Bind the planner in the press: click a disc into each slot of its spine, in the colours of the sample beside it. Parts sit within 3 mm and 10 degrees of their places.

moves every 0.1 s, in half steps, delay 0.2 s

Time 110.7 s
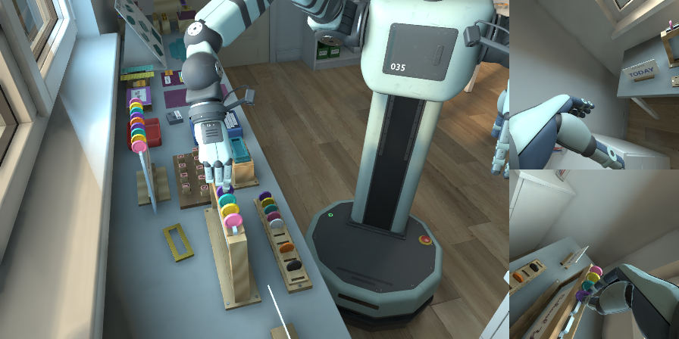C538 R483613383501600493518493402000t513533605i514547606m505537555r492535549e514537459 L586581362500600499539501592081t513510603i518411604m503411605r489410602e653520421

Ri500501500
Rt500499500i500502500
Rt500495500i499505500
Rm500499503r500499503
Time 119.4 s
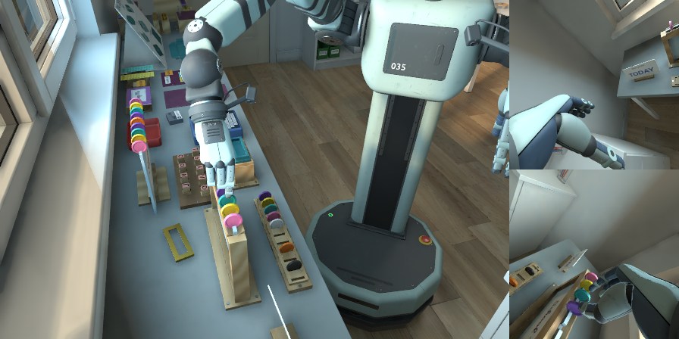C538 R484610380501600494521494402011t513524604i513558605m506537562r492534555e513539458 L586580362500600499539501592081t513510603i518411604m503411605r489410602e653520421

Rt500494501
R501512502
R508490504t500493502
R520466508t500494501i500498500
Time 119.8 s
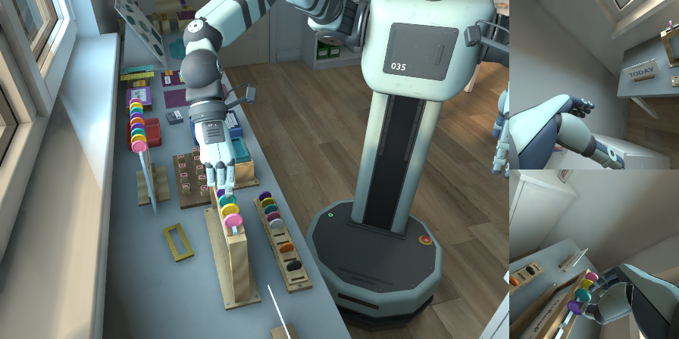C538 R484610380500600495521495402011t513524603i513558605m506537562r492534555e513539458 L586581362500600499539501592081t513510603i518411604m503411605r489410602e653520421

R552454516t500498500i500495500
R585464526t500501500i500495500
R596504526i500494500
R585548519t500505499i500497499
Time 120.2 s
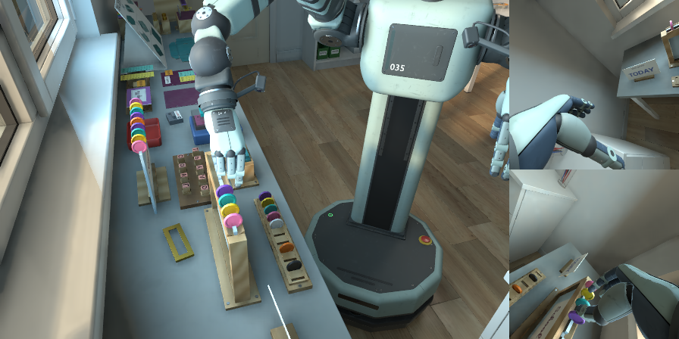C538 R491604381501600495521495402015t513518605i513555606m506537562r492534555e518534460 L585581362500600499539500592081t513510603i518411604m503411605r489410602e653520421

R561584511t501510498i501493498m500500498r500500498
R542602507t500504500i500499500m499500500r499500500
R529608505t500503501m500500501
R523608505t499501501r500500501e496556453
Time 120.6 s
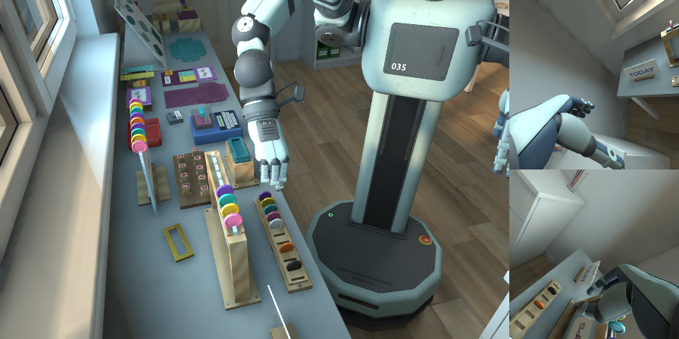C538 R507616385501600495521495402006t513525604i514549604m506537561r492534555e530528458 L586581362500600499539501592081t513510603i518411604m503411605r489410602e653520421

R518604504t500504500e493564454
R516600503t500504499i500496499m500500499
R509580501t500502500i500499500m499500500
R504558501i500501500
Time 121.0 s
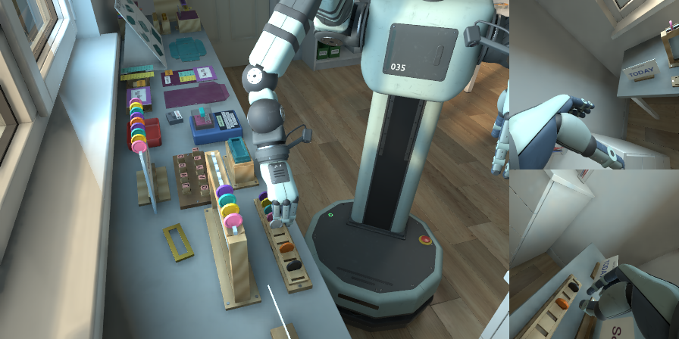C538 R511639385501600495521495402004t513527605i513550605m506537563r492534555e529539449 L586581362500600499539501592081t513510603i518411604m503411605r489410602e653520421

R501530502i500502500
hold
hold
hold
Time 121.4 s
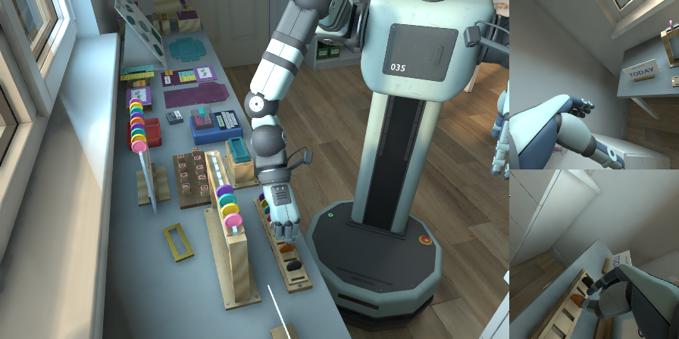C538 R512650385501600495521495402003t513528605i513550605m505537563r492534555e527548444 L586581362500600499539501592081t513510603i518411604m503411605r489410602e653520421

hold
hold
hold
R500498500
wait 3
R499508503
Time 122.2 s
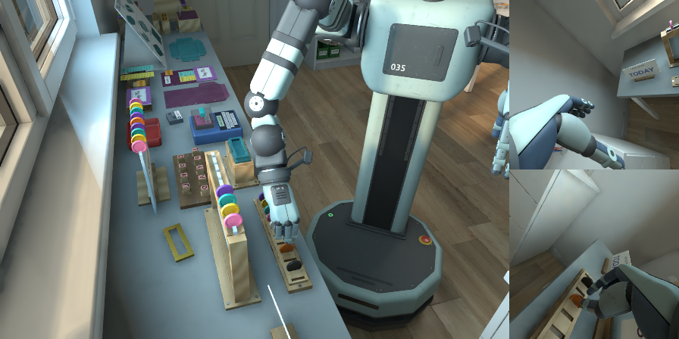C538 R512649385501600495521495402003t513528605i514550605m505537563r492534555e527548444 L586581362500600499539501592081t513510603i518411604m503411605r489410602e653520421

R499516503
R498522501
R501520502t500502500m501500500
R501514502t500506500i500497501
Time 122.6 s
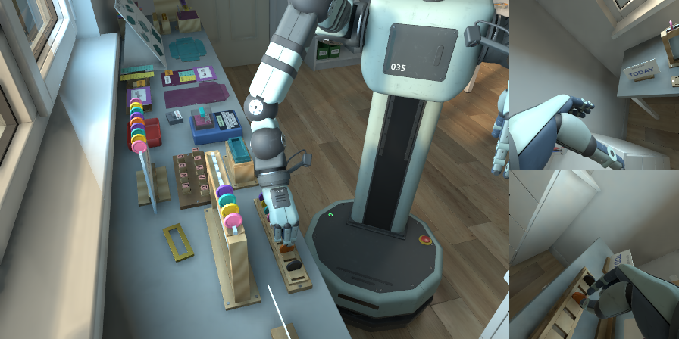C538 R512652385501600495521495402003t513528605i514550605m505537563r492534555e527549444 L586581362500600499539501592081t513510603i518411604m503411605r489410602e653520421

hold
Rt500506500i500495500
Rt500505500i501493499
Rt500504498i501494498m500500499
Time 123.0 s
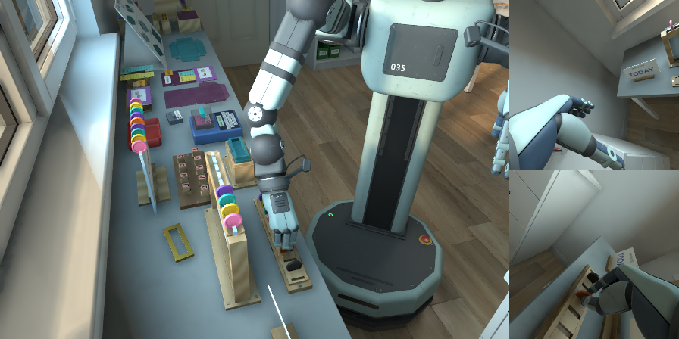C538 R512655385501600495521495402000t513532605i513548606m506537563r492534555e526552443 L586581362500600499539501592081t513510603i518411604m503411605r489410602e653520421

Rt501508497i502491497m500500497r500500498
R501498502
R501486502t501510497i502491497m500500497r500500497
R501468504m500500497
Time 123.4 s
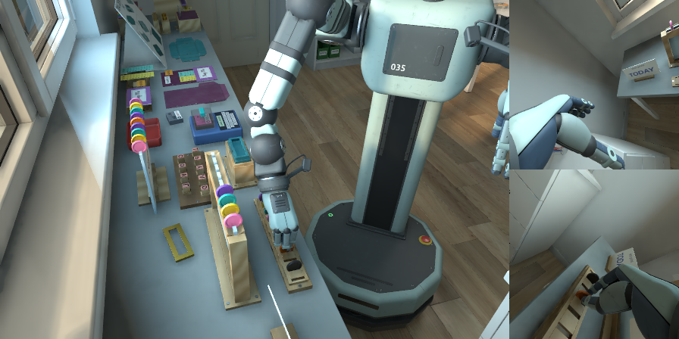C538 R512654385501600495521495402000t513533605i514546606m506537561r492534554e526552443 L586581362500600499539501592081t513510603i518411604m503411605r489410602e653520421

R498442505r500500498
R496422508
R491408511i500490497m500500497r500500498
R486404515
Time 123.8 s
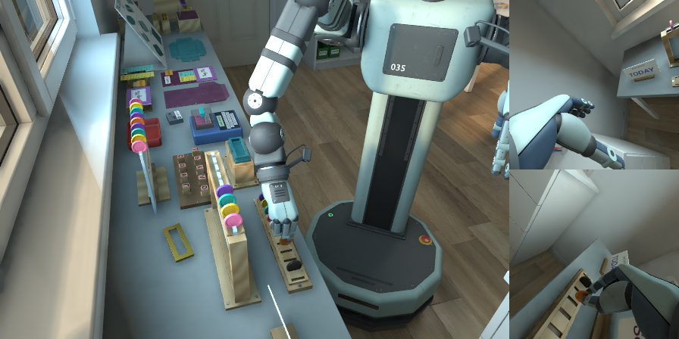C538 R511646385501600495521495402000t513534605i515547606m506537558r492534552e527547445 L586581362500600499539501592081t513510603i518411604m503411605r489410602e653520421

R481402519
R476402521t502509497m500500498r500501498
R470406523
R461412522
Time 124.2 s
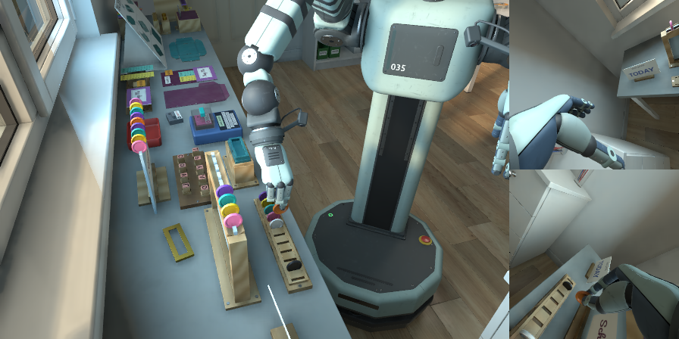C538 R508625388501600495521495402000t512533605i513546606m506537555r492534550e529533453 L586581362500600499539501592081t513510603i518411604m503411605r489410602e653520421

R446424514
R429440508
R418472496
R416498489
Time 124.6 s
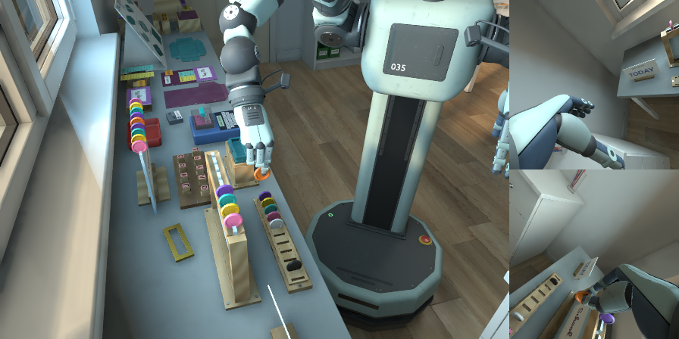C538 R498608392501600495521495402000t513533605i513546606m506537554r492535549e527526463 L586581362500600499539501592081t513510603i518411604m503411605r489410602e653520421

R437516488
R459520493
R484512497
R498502501
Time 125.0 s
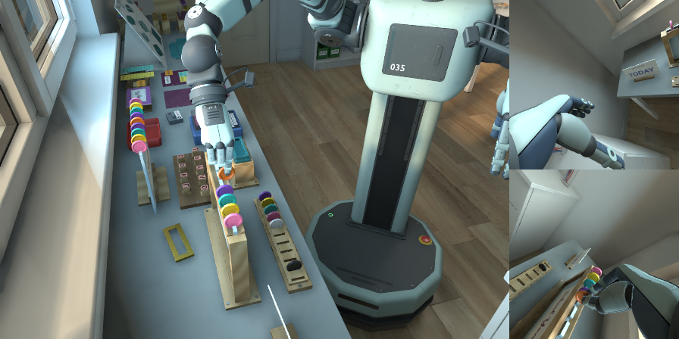C538 R482608390501600495521495402000t513533605i513546606m506537554r492535549e515532464 L585581362500600499539501592081t513510603i518411604m503411605r489410602e653520421

hold
hold
hold
hold
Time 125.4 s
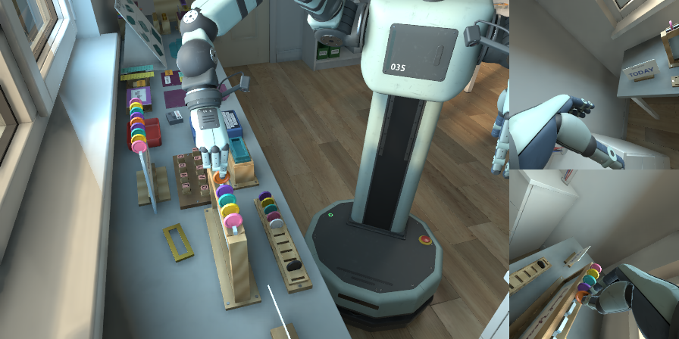C538 R481609390501600495521495402000t513533605i513546606m506537554r492535549e513534463 L586581362500600499539501592081t513510603i518411604m503411605r489410602e653520421

hold
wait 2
R503502503493504498500
R503504503489506498500
R502508506493506498500
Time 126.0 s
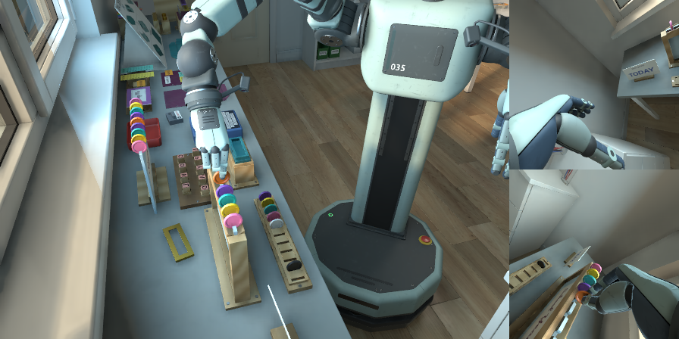C538 R481609389501600495521495402000t513533605i513546606m506537554r492535549e513534463 L586581362500600499539501592081t513510603i518411604m503411605r489410602e653520421

R501510504
R503512501
R502510499
R503506501
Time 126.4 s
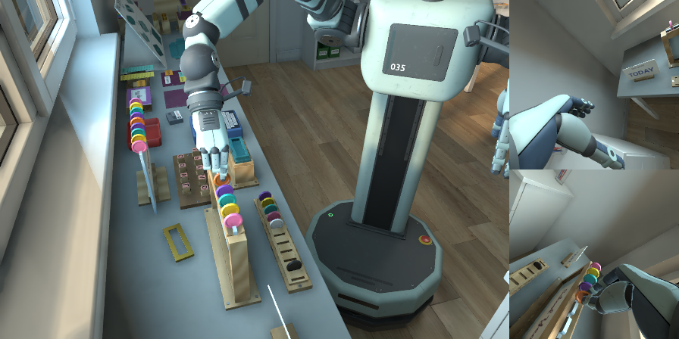C538 R481611390502599490517490402000t513533605i513546606m506537554r492535549e513534464 L586581362500600499539501592081t513510603i518411604m503411605r489410602e653520421

hold
hold
hold
hold
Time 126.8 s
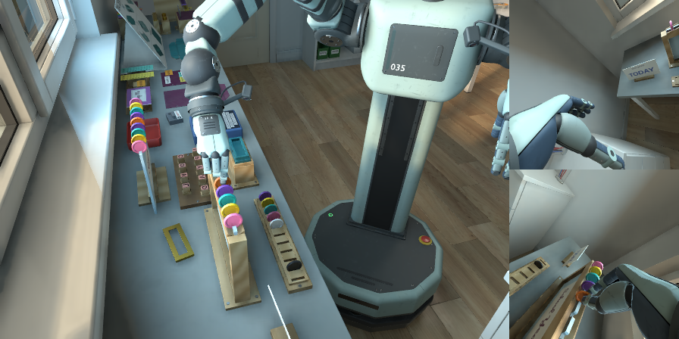C538 R481613390502599490517490402000t513533605i513546606m506537554r492535549e513534463 L586581362500600499539501592081t513510603i518411604m503411605r489410602e653520421

Rt501507498i501493498
Rt500502499i500498499
Rt500499500i500501500
hold
Rt500499500i500501500
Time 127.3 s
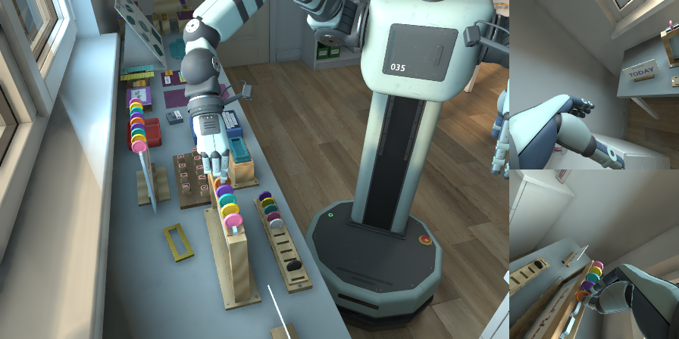C538 R481613390502599490517490402000t513533605i513547606m506537554r492535549e513534463 L586581362500600499539501592081t513510603i518411604m503411605r489410602e653520421

R501498502i500501500
Rt500497500i499503500
Rt500494499i499506499m500500502r500499502
Ri499504499m500498503r500499504
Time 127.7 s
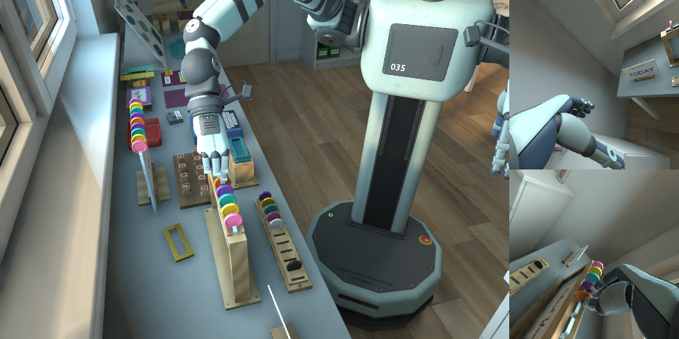C538 R481613390502600490517490402000t512531605i513548606m506537554r492535549e513534463 L586581362500600499539501592081t513510603i518411604m503411605r489410602e653520421

Rt501497499i500502499m500499506r500499505
Rt500499500m500500504r500500504
Rm500500503r500500503
Rm500500502
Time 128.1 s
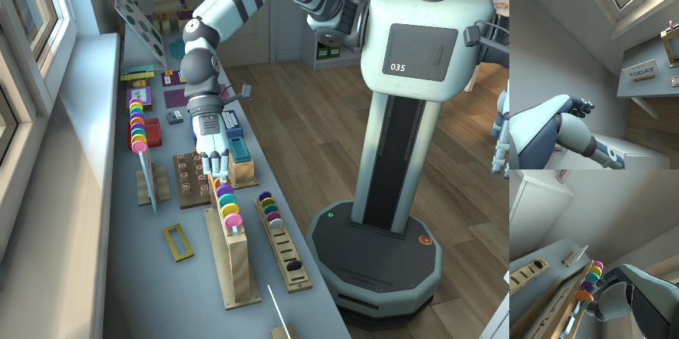C538 R481613390502600490517490402005t512526604i513552605m506536557r492534552e513534463 L586581362500600499539501592081t513510603i518411604m503411605r489410602e653520421

R503490501
R503480501t500498500i499502500m499500502r500500501
R505476496503498501500t500494500i499506500
R505478490505496502500m500501501
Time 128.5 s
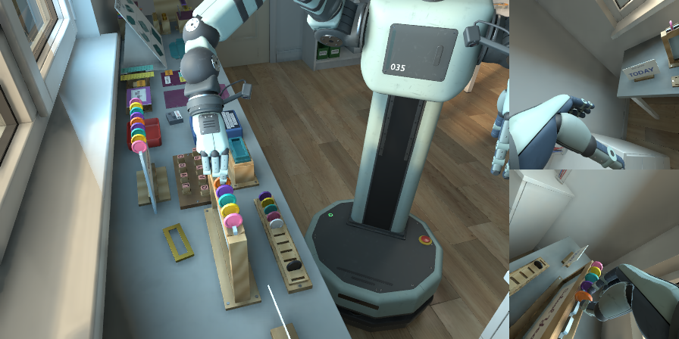C538 R481612390502600490517490402005t512526604i513552605m506536561r492534555e513534463 L586581362500600499539501592081t513510603i518411604m503411605r489410602e653520421

R508488480505494502500i500504500m500501501
R509498476507496502500
R507502485504498501500
R504500494
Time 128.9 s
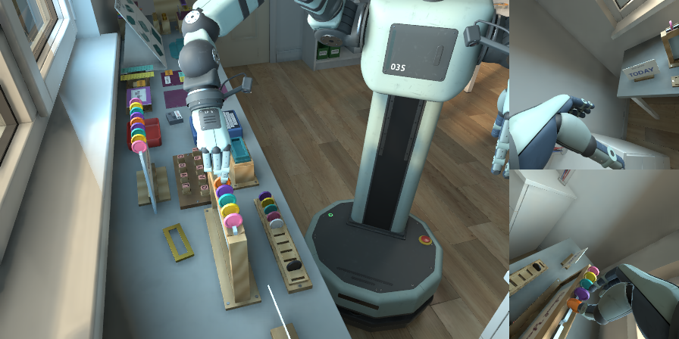C538 R482609387501600494520494402014t512521604i512558605m505536562r492534556e514534463 L586581362500600499539501592081t513510603i518411604m503411605r489410602e653520421

hold
hold
hold
hold
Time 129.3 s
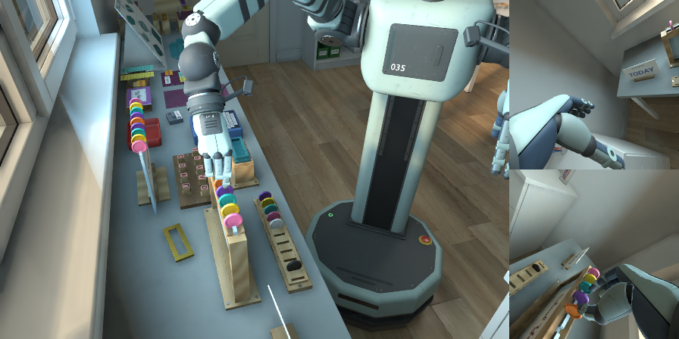C538 R483609385501600495521495402014t512520604i513558605m505537562r492534556e514536461 L586581362500600499539501592081t513510603i518411604m503411605r489410602e653520421

R501504502
R499510503
R500514506
R499518509
hold
